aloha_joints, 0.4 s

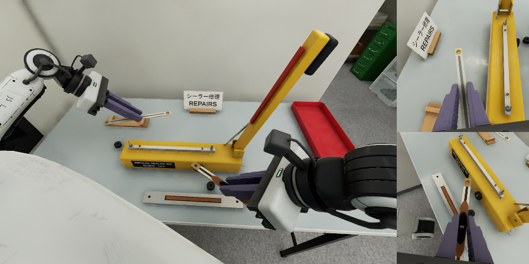R joints 86 32 -90 131 -106 58 21, 318 56 148, 8 56 -82, 99 -15 0, 16. L joints -20 59 37 107 -86 83 -47, 411 423 129, 44 -47 -77, -74 -67 -1, 16. Torso joints 315. Base. Head 29 48. Camera 139 38 522, 58 32 -75, 48 -88 0
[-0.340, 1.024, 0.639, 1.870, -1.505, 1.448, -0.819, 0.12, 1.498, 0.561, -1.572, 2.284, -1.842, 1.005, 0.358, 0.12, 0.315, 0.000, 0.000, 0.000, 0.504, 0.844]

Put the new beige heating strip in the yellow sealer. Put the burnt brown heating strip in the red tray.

[-0.295, 1.056, 0.486, 2.094, -1.484, 1.401, -0.716, 0.00, 1.494, 0.878, -1.583, 2.380, -1.885, 0.997, 0.411, 0.00, 0.316, 0.000, 0.000, 0.000, 0.503, 0.844]
